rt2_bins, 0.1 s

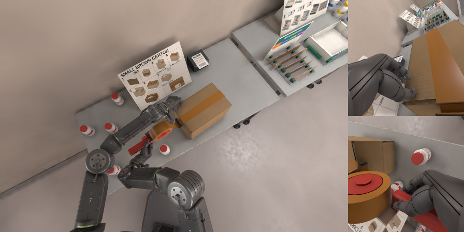R 508 115 240, 100 6 -3, -1 -28 -96, 14, tips 19 24 105, 18 53 107, 4 49 105, -10 44 101, -23 49 91. L 723 -10 224, 13 -24 -96, -91 36 -21, 18, tips 13 -24 104, 17 -55 106, 3 -55 106, -11 -55 102, -23 -57 92. Base. Camera 396 -99 1061, 30 12 -95, 16 -98 -8

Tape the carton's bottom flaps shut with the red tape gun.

0 128 128 128 128 128 128 255 128 128 128 128 128 128 128 128 128 128 128 128 128 128 128 128 128 127 128 128 128 196 128 128 128 128 128 128 128 128 128 128 128 128 128 128 128 128 128 128
